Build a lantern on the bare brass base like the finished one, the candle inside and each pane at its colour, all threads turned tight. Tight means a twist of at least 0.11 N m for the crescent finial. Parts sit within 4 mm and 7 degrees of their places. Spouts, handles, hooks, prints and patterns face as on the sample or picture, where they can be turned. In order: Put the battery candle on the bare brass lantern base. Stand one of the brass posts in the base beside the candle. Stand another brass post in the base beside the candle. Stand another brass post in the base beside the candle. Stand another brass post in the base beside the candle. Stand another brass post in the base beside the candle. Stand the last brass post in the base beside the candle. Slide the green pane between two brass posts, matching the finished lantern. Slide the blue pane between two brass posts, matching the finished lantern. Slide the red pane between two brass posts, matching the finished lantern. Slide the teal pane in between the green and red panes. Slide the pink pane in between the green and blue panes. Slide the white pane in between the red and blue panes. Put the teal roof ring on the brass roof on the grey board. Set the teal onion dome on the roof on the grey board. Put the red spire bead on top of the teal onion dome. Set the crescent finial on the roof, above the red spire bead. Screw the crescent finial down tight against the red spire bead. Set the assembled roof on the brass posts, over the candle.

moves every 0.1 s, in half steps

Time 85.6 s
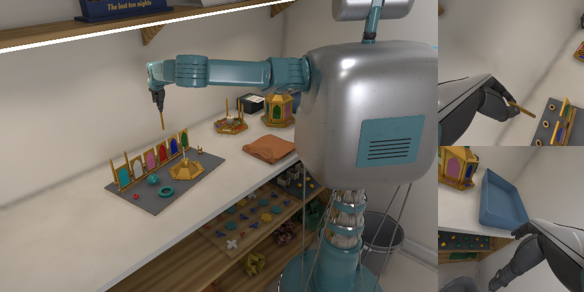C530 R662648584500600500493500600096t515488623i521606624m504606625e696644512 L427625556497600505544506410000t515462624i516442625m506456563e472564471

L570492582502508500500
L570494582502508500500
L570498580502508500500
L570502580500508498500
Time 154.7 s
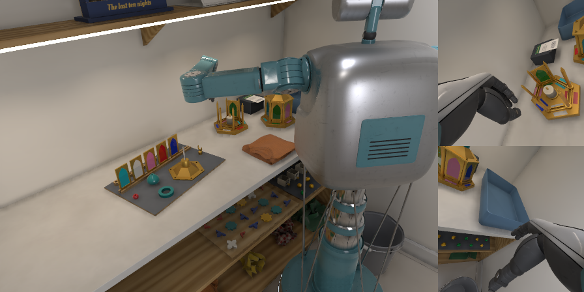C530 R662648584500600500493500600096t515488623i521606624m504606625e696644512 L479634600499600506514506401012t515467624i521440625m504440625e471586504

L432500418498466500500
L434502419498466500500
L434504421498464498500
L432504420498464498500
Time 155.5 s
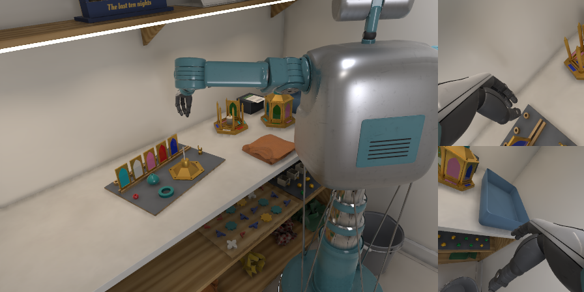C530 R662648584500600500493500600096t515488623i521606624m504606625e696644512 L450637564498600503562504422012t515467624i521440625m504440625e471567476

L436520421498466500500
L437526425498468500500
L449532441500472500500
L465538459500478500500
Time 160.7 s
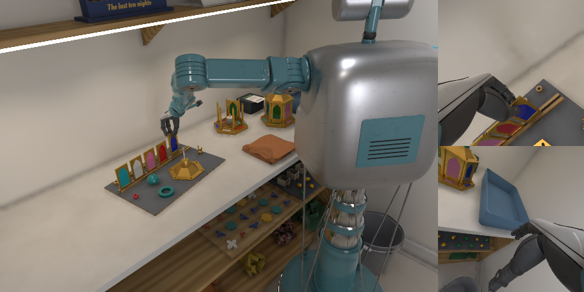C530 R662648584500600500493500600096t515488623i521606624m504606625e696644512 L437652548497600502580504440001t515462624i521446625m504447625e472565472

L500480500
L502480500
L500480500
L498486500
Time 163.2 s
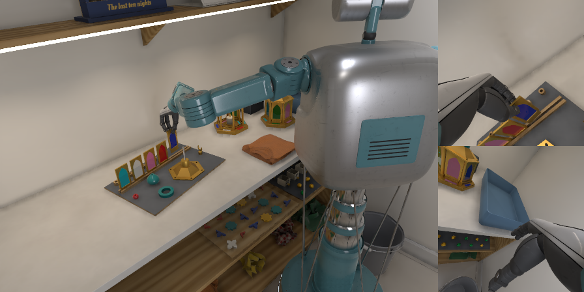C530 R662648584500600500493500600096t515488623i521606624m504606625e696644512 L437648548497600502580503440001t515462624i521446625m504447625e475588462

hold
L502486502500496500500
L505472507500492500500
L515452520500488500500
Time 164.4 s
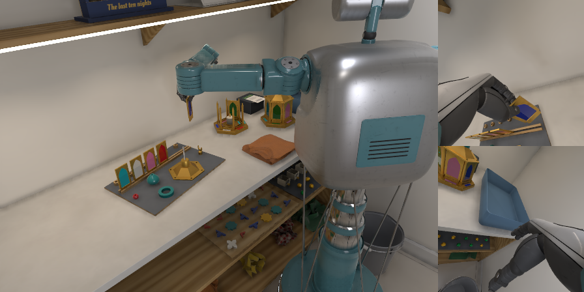C530 R662648584500600500493500600096t515488623i521606624m504606625e696644512 L456623574497600501596503472001t515462624i521446625m504447625e470574497

L562470583500476500500
L562474583500476500500e539454614
L559478584500474500500e550462613
L561478585500474500500e560474611
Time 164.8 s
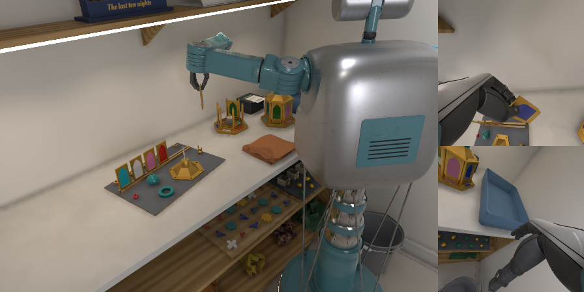C530 R662648584500600500493500600096t515488623i521606624m504606625e696644512 L470616594497600500600503493001t515462624i521446625m504447625e478565522

L561486585500476500500e571480606
L560492583500476500500
L556500578500478500500
L545516560500482502500
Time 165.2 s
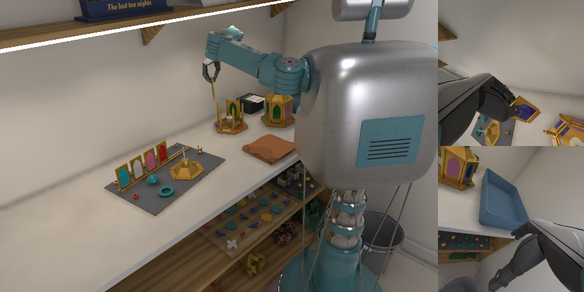C530 R662648584500600500493500600096t515488623i521606624m504606625e696644512 L482614610497600499600503509001t515462624i521446625m504447625e494563544

L529528538502486502500
L512530518
L503524506
L500514500
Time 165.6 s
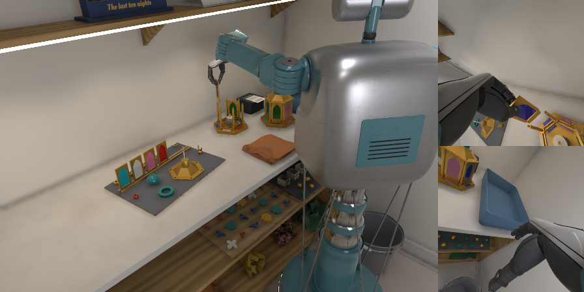C530 R662648584500600500493500600096t515488623i521606624m504606625e696644512 L487620617497600499598503518001t515462624i521446625m504447625e502566550

hold
hold
hold
hold
L500506500
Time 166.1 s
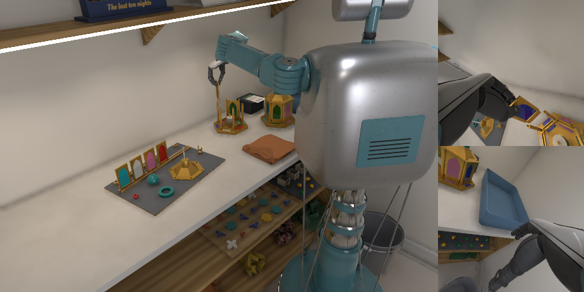C530 R662648584500600500493500600096t515488623i521606624m504606625e696644512 L487621617497600499598504517001t515462624i521446625m504447625e501567550

L500514500498502500500
L502520498498504502500
L502522498500504502500
L500524498
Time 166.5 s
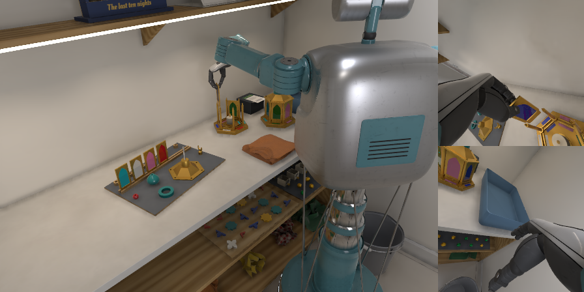C530 R662648584500600500493500600096t515488623i521606624m504606625e696644512 L488625617496600498599505515001t515462624i521446625m504447625e501569550

L500528500500502500500
L500530500
L500534500
L500548500
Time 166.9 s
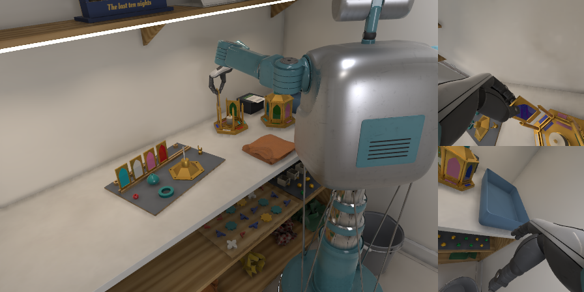C530 R662648584500600500493500600096t515488623i521606624m504606625e696644512 L488633617496600498599505514001t515462624i521446625m504447625e501572550

L500562500e509524509
L500570500
L500566500
L500550500
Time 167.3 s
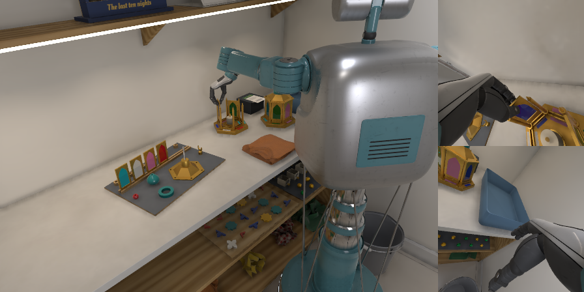C530 R662648584500600500493500600096t515488623i521606624m504606625e696644512 L488646617496600498599505514001t515462624i521446625m504447625e503578552

L500530500
L502514500
hold
L500500500
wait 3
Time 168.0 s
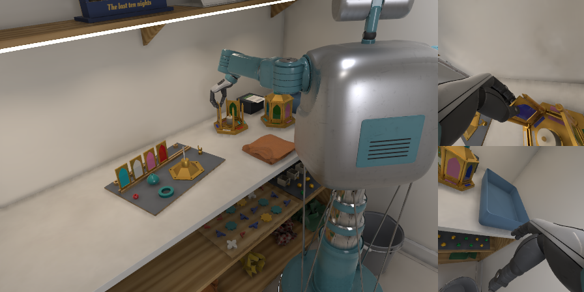C530 R662648584500600500493500600096t515488623i521606624m504606625e696644512 L488650617496600498599505514001t515462624i521446625m504447625e503581552

hold
L500500498
L500502498
L498504500
L500506500
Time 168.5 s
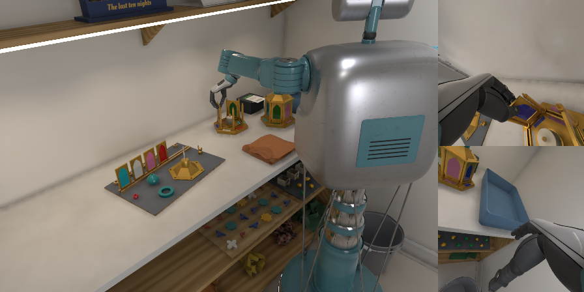C530 R662648584500600500493500600096t515488623i521606624m504606625e696644512 L487650616496600498599505514001t515462624i521446625m504447625e503581552

L500506500
L500506500
hold
hold
hold
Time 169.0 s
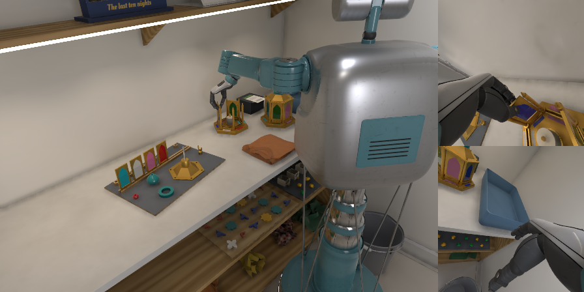C530 R662648584500600500493500600096t515488623i521606624m504606625e696644512 L488651616496600498599505514001t515462624i521446625m504447625e503582552

L502504500
L502508500498500502500
L502508502
L500508502
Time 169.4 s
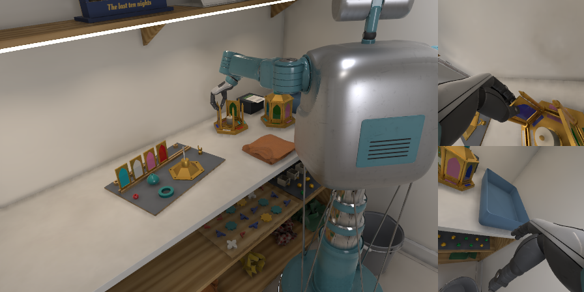C530 R662648584500600500493500600096t515488623i521606624m504606625e696644512 L488653617495600497599505514001t515462624i521446625m504447625e505582553

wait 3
Lt500496499i500503499m500502499
Lt500499500i500501500m500501500
Lt500501500i500499500m500499500
Lt500501500i500498500m500498500
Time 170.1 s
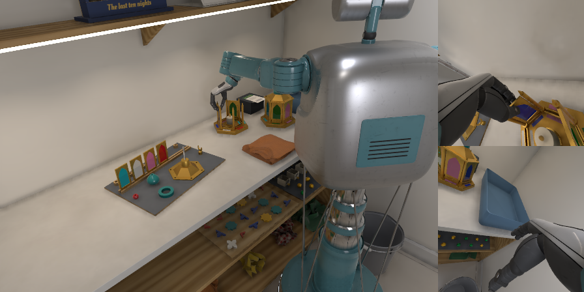C530 R662648584500600500493500600096t515488623i521606624m504606625e696644512 L488653617495600497599505514002t515463624i521445625m504446626e505583553

Lt500502500i500497500m500497500
Lt500502500m500497500
Li500498500
Li500498500m500496500
hold
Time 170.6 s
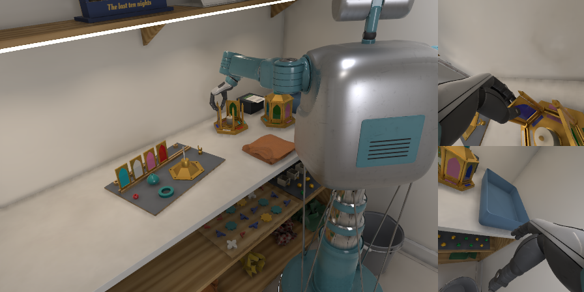C530 R662648584500600500493500600096t515488623i521606624m504606625e696644512 L488653617495600497599505514008t515465624i521442625m504442625e505583553

Lt500501500i500498500
hold
hold
hold
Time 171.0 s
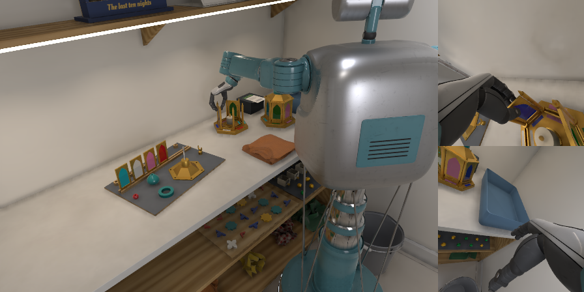C530 R662648584500600500493500600096t515488623i521606624m504606625e696644512 L488653617495600497599505514011t515466624i521440625m504440626e505583553

L500492500
L500482500
L500476500
L500472500
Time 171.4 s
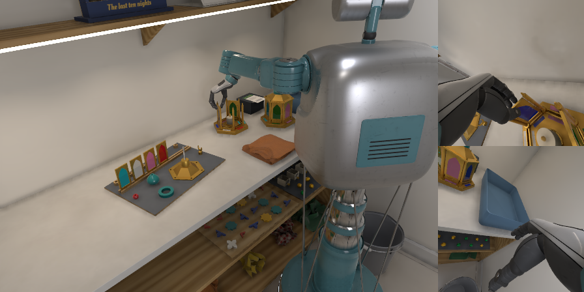C530 R662648584500600500493500600096t515488623i521606624m504606625e696644512 L488650617495600497599505514011t515466624i521440625m504440626e504581553

L500466500
L500460498500502500500
L493456489500504500500e478468485
L481456475500508500500
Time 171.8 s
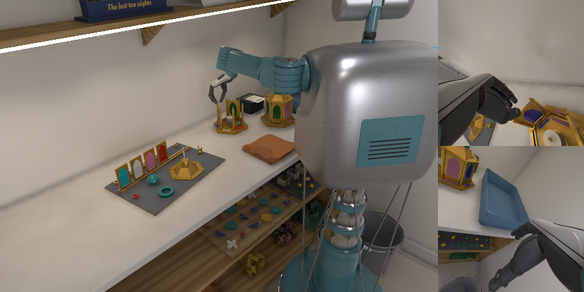C530 R662648584500600500493500600096t515488623i521606624m504606625e696644512 L487642616495600498599506513011t515466624i521440625m504440626e501576551

L462462451500514500500
L445474426500520500500
L437482415500522498500
L435488413498524498500
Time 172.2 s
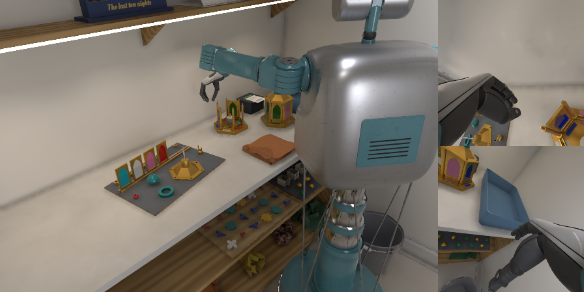C530 R662648584500600500493500600096t515488623i521606624m504606625e696644512 L477635602494600499600506499011t515466624i521440625m504440626e484571534

L437494413498524498500
L437496413500522498500
L437498413500522500500
L435500411500522500500
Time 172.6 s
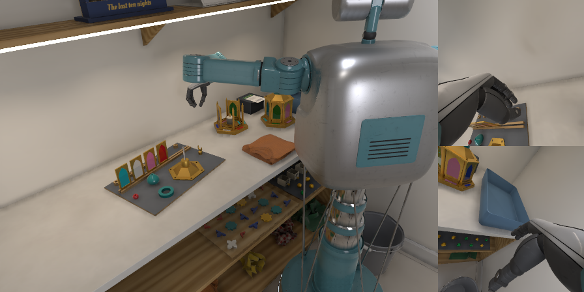C530 R662648584500600500493500600096t515488623i521606624m504606625e696644512 L463634583495600500598505482011t515466624i521440625m504440626e472574508

L435502411500522498500
L435504413500522498500
L435508413500524500500e506536380
L435510413500524500500e515540383
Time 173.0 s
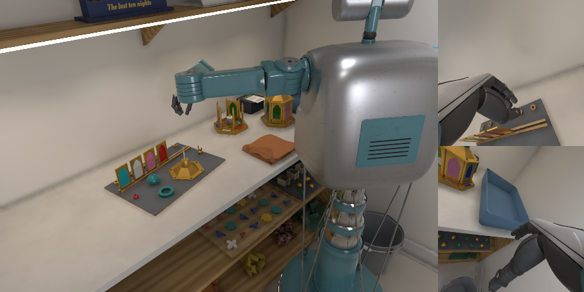C530 R662648584500600500493500600096t515488623i521606624m504606625e696644512 L451635566496600501594504467011t515466624i521440625m504440626e470580481

L435512413500522498500e524540394
L435514413500522500500e528530409
L437520413500522500500e531522419
L440526417498522500500e531520431
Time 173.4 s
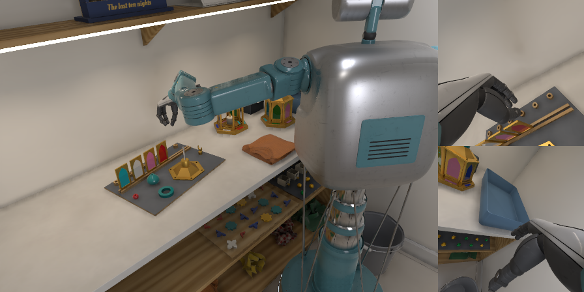C530 R662648584500600500493500600096t515488623i521606624m504606625e696644512 L435638545497600502586504450011t515466624i521440625m504440626e476587460

L450534433500520500500
L464540453500516500500
L481536475
L495528493500504500500
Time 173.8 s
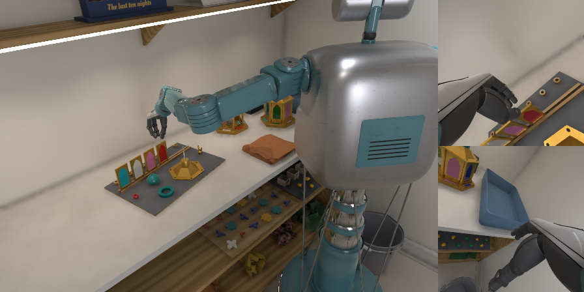C530 R662648584500600500493500600096t515488623i521606624m504606625e696644512 L427646534497600502580503440011t515466624i521440625m504440626e479589453

L500516500
hold
hold
hold
hold
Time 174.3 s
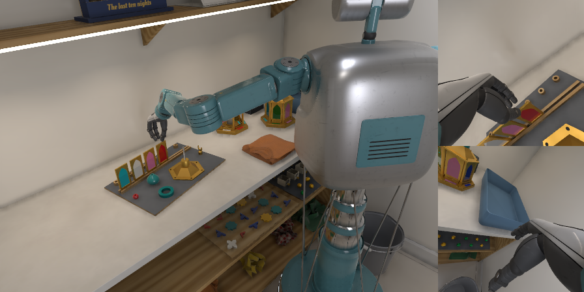C530 R662648584500600500493500600096t515488623i521606624m504606625e696644512 L427648534497600502580504439011t515466624i521440625m504440626e479589453

L500508502500498500500t500504501i500497501m500497500
L500518502
L500528500t500503500i500497500
L500534500
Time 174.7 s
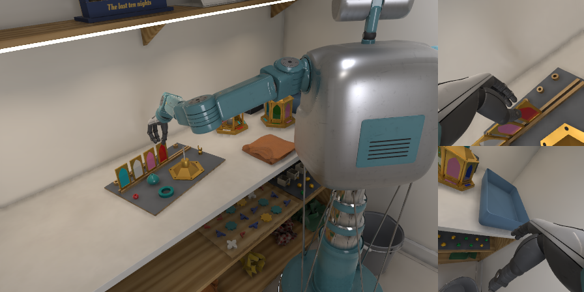C530 R662648584500600500493500600096t515488623i521606624m504606625e696644512 L427652534497600502580503440017t515470625i521437626m504437626e479590454

L500530500e499510506
L500520500
L500510498
L500504500
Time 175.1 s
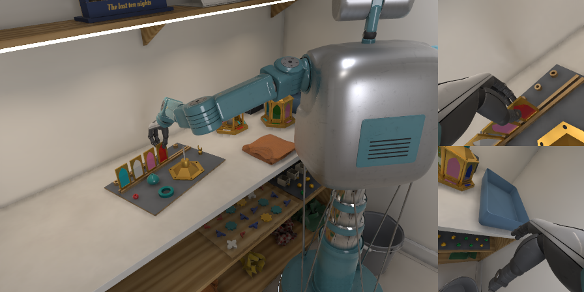C530 R662648584500600500493500600096t515488623i521606624m504606625e696644512 L427656534497600502580504440018t515470624i521437625m504437626e479591455

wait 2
Lt500498500i500502500m500503500
Lt500495500i500504500m500506500
hold
Lt500496500i500505500m500506499
